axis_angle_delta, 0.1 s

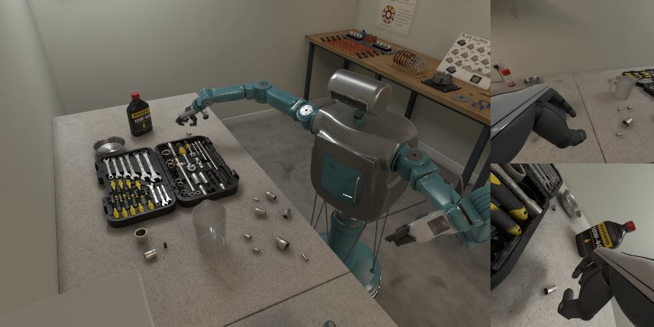R 389 -815 903, -15 -28 -95, 77 -63 6, 14, tips 17 26 106, 17 67 108, 6 43 74. L 519 394 1143, -6 -61 -79, -100 9 0, 17, tips 15 -24 124, 15 -70 126, 7 -43 74. Base. Camera 1230 618 1807, -54 -62 -57, -76 65 1

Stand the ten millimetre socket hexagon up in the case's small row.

right position: 0.0 0.0 0.2; rotation: -0.35 0.24 0.91 9.4; gripper: 1.3; thumb: 0.0 -0.2 -0.1; index: 0.0 -0.2 -0.1; middle: 0.0 0.0 -0.1
left position: 0.0 0.0 0.0; gripper: 1.6; thumb: 0.0 0.0 0.0; index: 0.0 0.1 0.0; middle: 0.0 0.0 0.0
base: 0.0 0.0 0.0
